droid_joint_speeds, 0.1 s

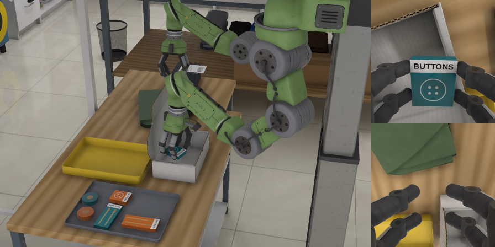R joints 19 -9 86 35 125 152 -79, 502 -306 222, 1 14 -99, -100 0 -1, 28, tips 18 -22 146, 18 22 146, -18 22 146, -18 -22 146. L joints -29 -19 50 81 53 -140 -28, 411 23 104, 6 -1 -100, 35 94 1, 45, tips 18 31 147, 18 -30 146, -18 -30 146, -18 31 146. Torso joints 752. Base. Camera -7 1570 1141, 21 -84 -50, -97 -24 -1

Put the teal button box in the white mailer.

[0.00, -0.01, 0.01, 0.00, 0.00, 0.00, 0.00, 0.78, 0.000, 0.000, 0.000, 0.000, 0.000, 0.000, 0.000, 0.000, 0.000, 0.000, 0.000, 0.000, -0.31, 0.20, 0.05, -0.33, -0.28, 0.26, 1.02, 0.76, 0.000, 0.000, 0.000, 0.000, 0.000, 0.000, 0.000, 0.000, 0.000, 0.000, 0.000, 0.000, 0.000, 0.000, 0.000, 0.00]
